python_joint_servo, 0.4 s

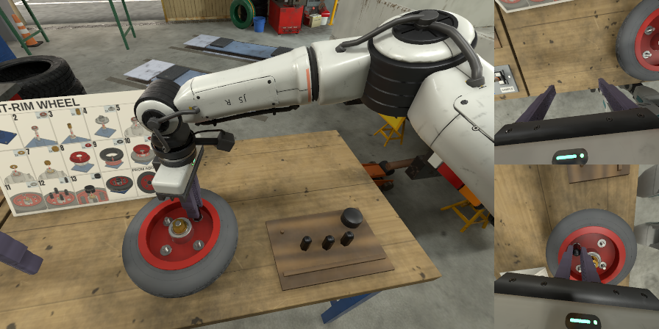R joints 100 0 -107 81 -77 75 4, 437 59 937, 0 0 -100, -96 27 0, 18. L joints 115 85 -107 127 97 -95 43, 329 361 1003, 0 0 -100, 1 -100 0, 104. Torso joints 394. Base. Camera 149 -13 1364, 68 -11 -72, -16 -99 0
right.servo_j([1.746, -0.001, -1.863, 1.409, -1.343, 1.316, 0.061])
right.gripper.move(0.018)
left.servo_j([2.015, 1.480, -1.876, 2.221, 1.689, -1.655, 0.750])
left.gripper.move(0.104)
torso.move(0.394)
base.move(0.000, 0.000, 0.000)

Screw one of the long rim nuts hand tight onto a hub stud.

right.servo_j([1.783, -0.013, -1.911, 1.406, -1.293, 1.277, 0.933])
right.gripper.move(0.008)
